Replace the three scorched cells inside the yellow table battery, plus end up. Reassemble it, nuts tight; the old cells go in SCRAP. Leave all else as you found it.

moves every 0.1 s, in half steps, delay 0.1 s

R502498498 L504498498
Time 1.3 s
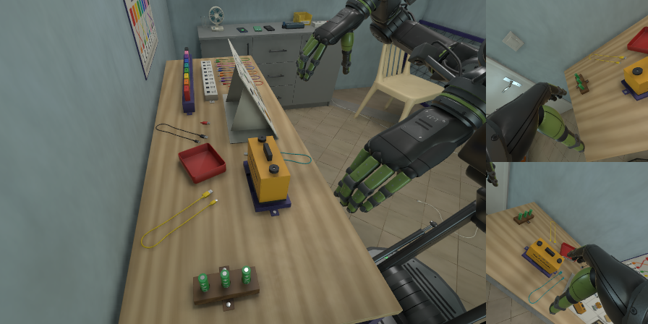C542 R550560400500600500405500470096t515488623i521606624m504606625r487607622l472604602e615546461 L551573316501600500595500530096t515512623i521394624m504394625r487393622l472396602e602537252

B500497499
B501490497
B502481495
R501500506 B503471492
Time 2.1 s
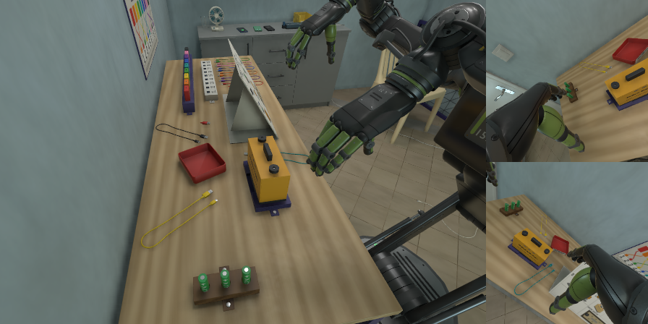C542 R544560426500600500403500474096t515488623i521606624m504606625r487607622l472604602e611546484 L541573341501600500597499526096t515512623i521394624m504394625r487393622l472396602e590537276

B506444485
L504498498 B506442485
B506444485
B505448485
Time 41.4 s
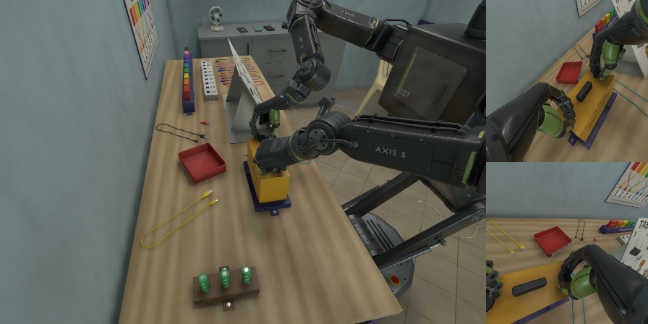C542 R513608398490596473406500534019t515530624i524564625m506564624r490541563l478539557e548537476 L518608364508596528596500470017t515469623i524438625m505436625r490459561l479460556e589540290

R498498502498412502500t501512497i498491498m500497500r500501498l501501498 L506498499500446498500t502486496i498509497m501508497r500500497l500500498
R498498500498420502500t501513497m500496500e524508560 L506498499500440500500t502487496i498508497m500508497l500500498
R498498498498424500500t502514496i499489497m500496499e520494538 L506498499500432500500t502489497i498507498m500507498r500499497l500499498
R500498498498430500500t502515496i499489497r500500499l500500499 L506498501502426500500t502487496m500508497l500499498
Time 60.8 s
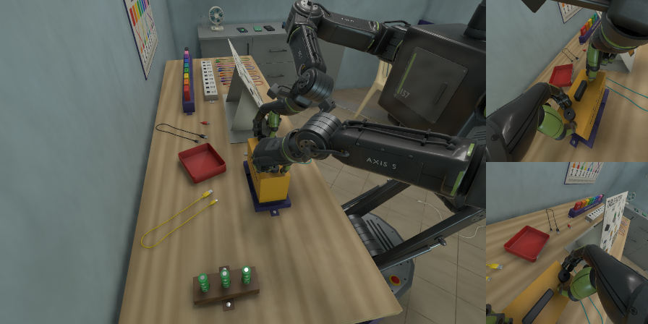C542 R513607397475596485450500586032t515524625i524570625m506571625r490540566l478540559e544542456 L518608364515596525585500447032t515477624i524429626m506430625r490460566l478461560e587546290

Rt500505500i500496500m500496500 L502498500t500497500i500504500m500503500
R500498502t500506500i500495500m500495500 Lt500495500i500506500m500505500
Rt500506500i500495500m500498500 Li500506500
R500498502500498500500t500503499i500499500m500498499 Lt500496500i500505500m500505500
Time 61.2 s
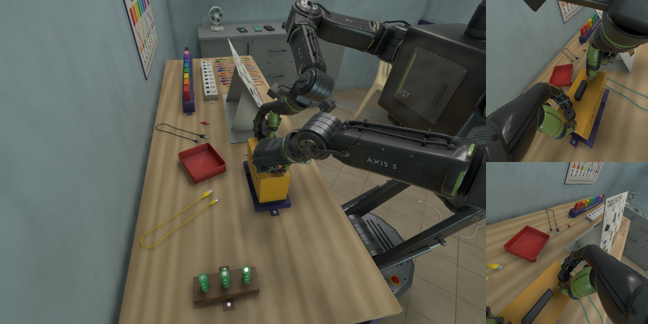C542 R513607398475596485449500586025t515527625i524566625m506569626r490540566l478540559e544541456 L518608364515596525585500448023t515473624i524434626m506434625r490460566l478461560e588547290

R500500502500496500500t501508497i500498499m500496498r500500499l501500499 L502498502t500496500
R500500502500494500500t501509497r500500498l501500498 L502498502500498500500t501489497i499507498m500505498l500500499
R502498502498488500500t501509498i500497499m500495499r500500498 Lt502474491i498514495m500511495r500500497l501500497
R500498504498472500500 L504498502500492500500t503469487i497517494m500514493
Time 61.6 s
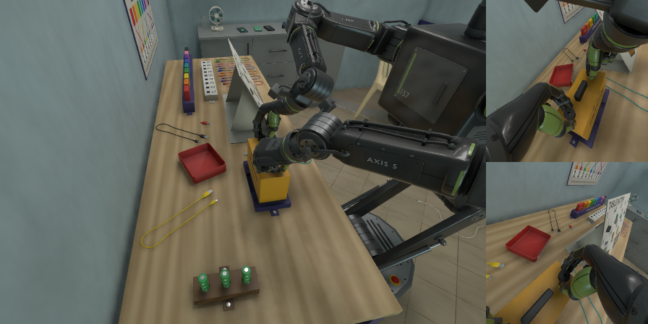C542 R513607397476596484445500583023t515529624i524564625m506568625r490540564l479540558e545541457 L518608364515595526586500448018t515470624i524436626m506436625r491460565l479461558e588546290

R498498504498454500500r500501499 L504498502500486500500t503474490i498515495m500512495r500500497l501499497
R499498506498428502500t501508498i499496499m500499500e511490575 L502496502498476500500t504476491m499513495r500500497l501500498
R497498506496404502500t501509498l500500499 L504498502498464500500t504478492i498514495m499512495l500500498
R497498506496398502500t501511497i499495499r500500499e526500610 L504498502500454500500t503481494i498512496m499510496r500500497l500500498
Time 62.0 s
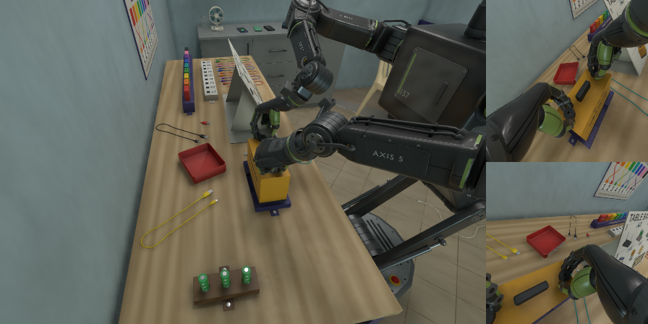C542 R513607397484596476416500555020t515529624i524564625m506564624r490541563l479540557e546540467 L518608364512596527592500460017t515469624i525437626m506436625r491460561l479461555e588543290

R497498506498406502500t500512497m500499500 L504498502500448500500t502484495i498511497m500508497l500500498e500488504
R496498502498414502500t500513497i499494499r500500499l500500499 L504498500500444500500t502486496i498509497m500507497r499500497l500499498
R496498500498418500500t500514496i499493498m500498500r500500499e523508558 L504498500500434500500t503488497m500507498r499499498l500499498
R498498500498422500500t500515496i499492498m500497500r500501498e519490536 L504498502500426500500m500506498
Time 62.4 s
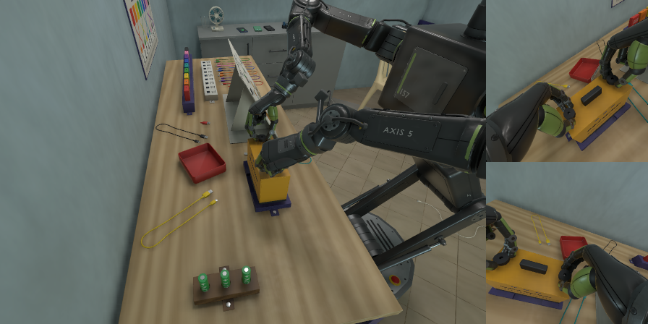C542 R513608398503596471400501490019t516530624i523565625m506564624r490541562l479540556e551541486 L519608364500596529600500498018t515470624i525436626m506436625r490460558l479460553e589539291

R498498500496430502500t500516495i499491497m500496499l500501499 L504498502502420500500r500499499l500499499
R498498500496438502500i499490497m500495499 L506498501502416500500i498508498r500499499l500499499
R498498498498444500500t501517495i499489497r499500499l500501498 L506498503500408500500
R498498498498450500500t501518494i498489497m500494498r499500498 L505498506500398498500r500498499e436496596
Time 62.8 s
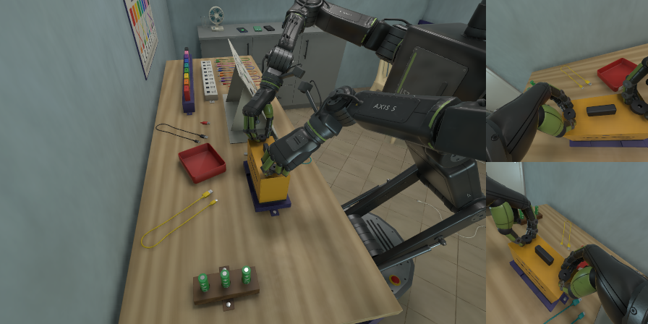C542 R513608398517596477417501444018t515531624i524565625m506564625r490542561l478541555e554541492 L519608364484596525583500555019t515471624i524437626m506437625r490459557l478459551e582538298

R500498498496456502500t501520493i498489496l500500498 L505500506500394498500
R500498500498466502500t501521493i498488496r500501498 L505500506500406500500
R502498500500478502500m500494498r500501498l500501498e493516495 L504500504500428500500t502488497i499507498m500505499e468510569
R502498498t501520493r500501498 L504500502500460498500
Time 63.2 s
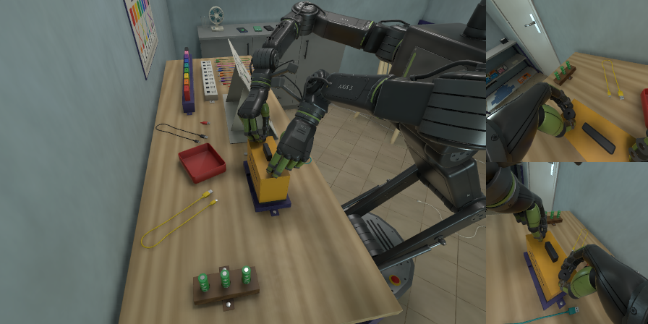C542 R512608398523595482437500422018t515531624i524564625m506564625r490542558l478541553e553548493 L519608364471595508528501596019t515471624i524437626m506437625r490457556l478458551e570539317

R502498498500496500500t501519493r500501498 Lt503489497
Ri498488496m500495498 Lm500504498
R502498498500500500500t501519494 L502500500t502490497i499507498
Rt501512497i499492498m500497499 Lt501494499i499504499m500503499
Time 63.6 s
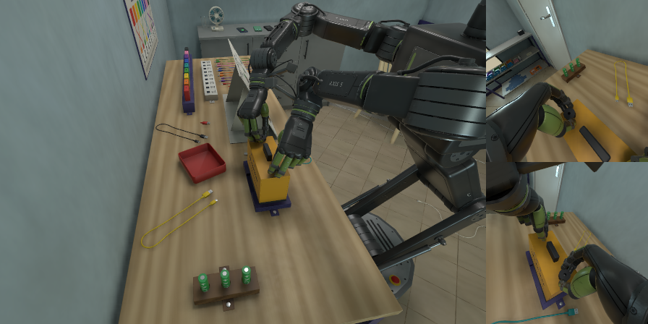C542 R512608398524596482439500421018t515531624i524564625m506564625r490543556l478542551e552548492 L519608364471596504517501599019t515471624i524437626m506436625r490457556l478458551e568540323

R502498500t500503500i500498500m500499500 L502498500502502500500t500499500i500501500m500501500
R502498500500504500500t500499500i500502500m500501500 L502498500502512500500t500502500i500499500m500499500
R502498500500510500500t500497500i500504500m500504500 L502500498500538500500t500503500i500497500m500497500
R504498500500518500500t500494500i500505500m500506500r500499501l500500501 L500500496500564500500t500506500i500493500m500493500r500500501l500500501
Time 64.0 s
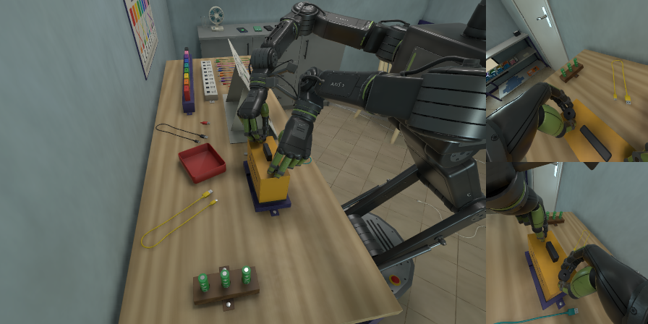C542 R512608398523596482437500422022t515529625i524566625m506565625r490543556l478542551e552548492 L519608364472596507524500597022t515472624i524435626m506435625r490457556l478458551e568539321

R504496500500530500500t500494499i500504500m500506500r500498504l501498503 L499498494500590500500t500504500i499493499m500493500r500500503l500500503e545490416
R506498497502540500500t500496500i500502500l500499503 L499496494500602502500i500497499r500501503l500501503
R506498497502548500500t500499500m500501501r500497504l501498505e505462491 L501496494500600502500m500498500r500502506l501502505e560504406
R506498499502552498500r500499505l500500503e499486492 L499496494500592500500i500501500m500501500r500502505l501502504
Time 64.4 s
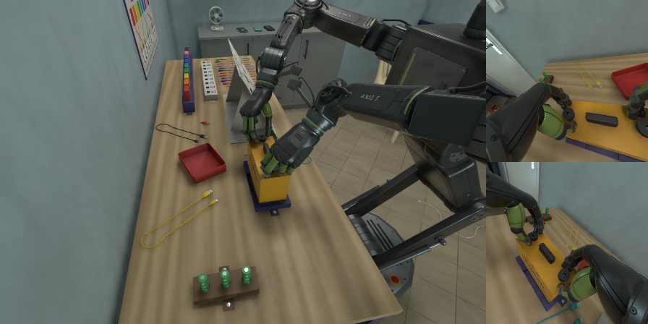C542 R512608398517596476418500443033t515523624i524570625m506571625r490540561l478540555e554540492 L519608364484596524584500555033t515477624i524429625m506428625r490459560l478460555e580538301

R506500501502558498500l500500503e493514495 L498498496500586500500r500500504l500500503
R504500504502568498500m501499500r500501503l500500502 L498498498502580500500r500500502l500500502e540498458
R504500504502574500500r500500502 L498498500502572500500r500500502l500500502
R504500500502578500500 L498498500502564502500e513492491
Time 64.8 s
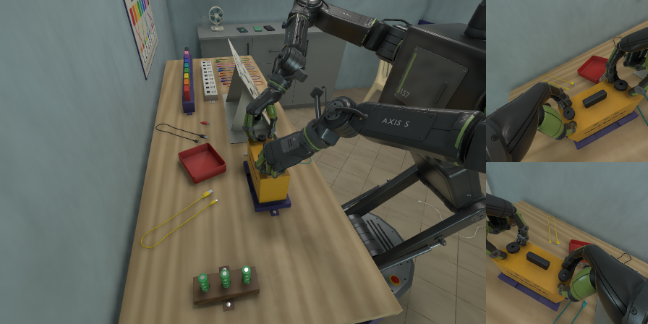C542 R513607398504596471401500488032t515523624i524570625m507570625r490540565l478540559e552541489 L519608364501596529600499498032t515477624i524429625m506429625r490459565l478461559e588538292

R506500497502580498500r500500501 L498498498502556502500r500500501
R506500497502588498500l501500501 L498496498500552502500
R506500497502600498500m499501500 L498496500500548500500
R508500497504596498500l501499501 L500498502500540500500
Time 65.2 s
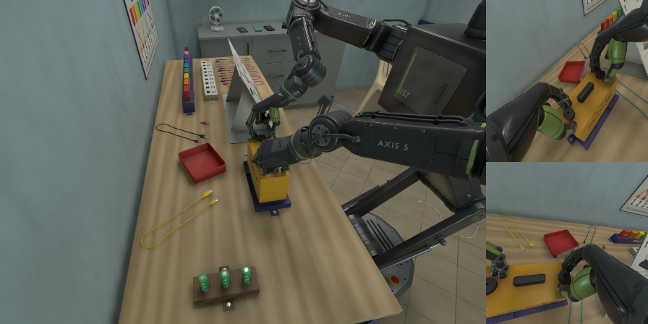C542 R512607398485595474414500551032t515523624i524570625m507570625r490540566l479540559e546541472 L518608364512596527592500460032t515477624i524429625m506429625r490459566l478461559e588541290

R508500497504584498500e487498403 L502498502500528502500
R508500499502558498500e496492432 L502498502500516502500
L502496502500508500500
hold
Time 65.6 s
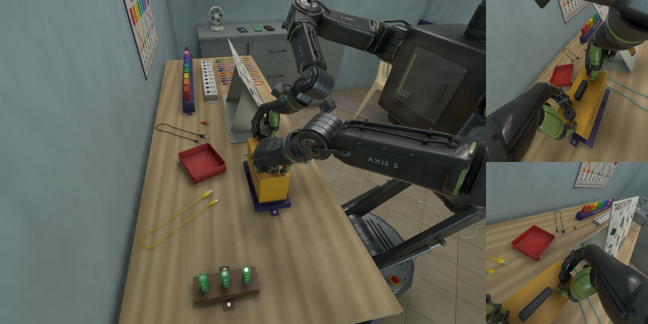C542 R513607397476596483442500582032t515523624i524570625m506571625r490540566l479539560e545540458 L518608363515596525585500448032t515477624i524429625m506429625r490459566l478461559e588546290

R500498502500500500500m500499500
R500498502
Rt500501500i500499500 L502500502t500499500i500501500m500501500
Rt500505500i500495500m500495500 Lt500495500i500504500m500505500
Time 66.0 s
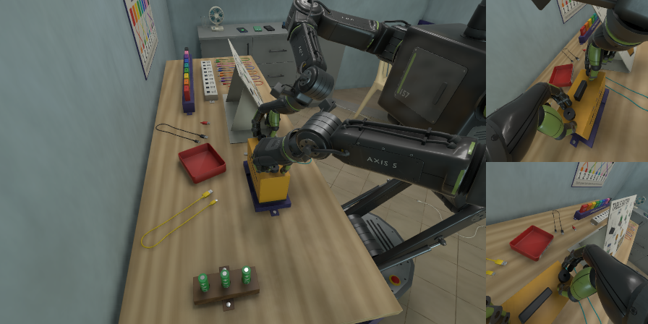C542 R513607398476596483442500582032t515523624i524570625m506570625r490540566l479539560e545540458 L518608364515596525585500447032t515477624i524430625m506429625r490459566l478461559e588546290

Li500504500
R502498502500498500500t500505500i500495500m501500500 Lt500495500i500504500m500505500
Rt500501500i499499500m500498499 Lt500496500i500504500m500504500
R500498500500494500500t501507498i499498499m500495498r500500499l500500499 L502498502500498500500t500492498i499504499m500504498
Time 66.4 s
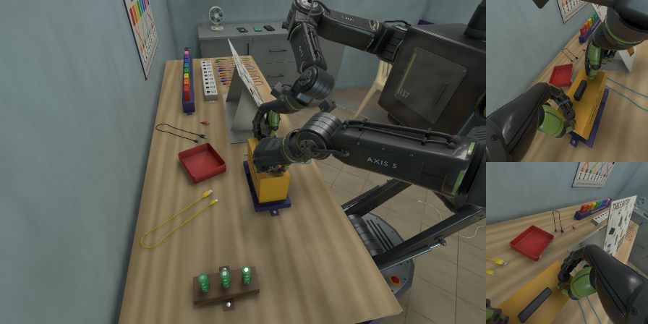C542 R513607398476596483442500581025t515527625i524565625m506569626r490540566l479539560e545540458 L518608364515596525585500447022t515472624i524434625m506434625r490459566l478461559e588546290

R500498502500490500500r500501498l500501498 Lt502476491i498511497m499512495r500500498l501500498
R502498502498478500500t501507498i500497499m500495499 L502498502500492500500t504463482i498517493m499518491r500500497
R500498504498460500500t500508498m500497499r500500498l500500498 L502496500500482500500t503470487i498514495m499515493l501500497
R499498506498436500500t500508498i500496499m500497499r500500498e510494569 L502496500500472500500t502480492i499509497m500512495r500500497
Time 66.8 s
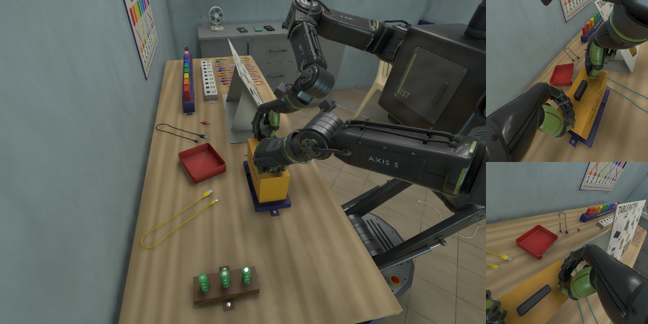C542 R513607397480596479428500570021t516529624i524565625m506565624r490541564l479540558e545540463 L519608364514595526588500453017t516468623i524437625m505435625r490459563l479461557e588544290

R497498506498412502500t500509498i499495499l500500499 L502496502498466500500t501482494i498507498m500511496r500500497l500500498
R497498506498398502500t500511497m500497499e526504608 L504498502498460500500t501483494m500510496l500500498
R496498504496394502500t500512497i499495499m500496499r500500499l500500499 L504498502500454500500t501485495i499506498m500509497r500500497l500500498
R496498504496400502500t500513496i499494498e532508583 L504498500500450500500t501486496i500505498m500508497l500499498
